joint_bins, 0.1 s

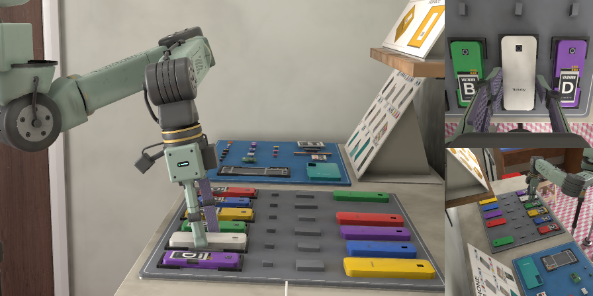R joints -36 108 81 133 -97 -84 -91, 555 -194 34, 20 -3 -98, -14 -99 0, 51. Torso joints 588. Base. Camera 551 -1239 369, 3 98 -19, 100 -3 1

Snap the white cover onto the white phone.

128 127 129 128 129 128 128 97 128 128 128 128
